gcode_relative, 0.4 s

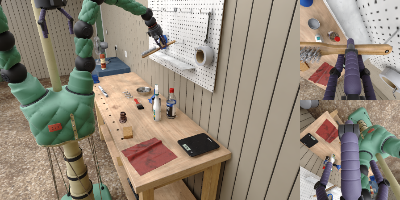R 415 62 733, 0 0 -100, 0 -100 0, 102. L -42 734 555, 0 50 -87, 0 87 50, 30. Camera 1256 78 832, -83 35 -43, 40 92 -3

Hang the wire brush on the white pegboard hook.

T2 G91 G1 X0.0 Y2.6 Z-4.3 A0.0 B0.0 C0.0 S0.0
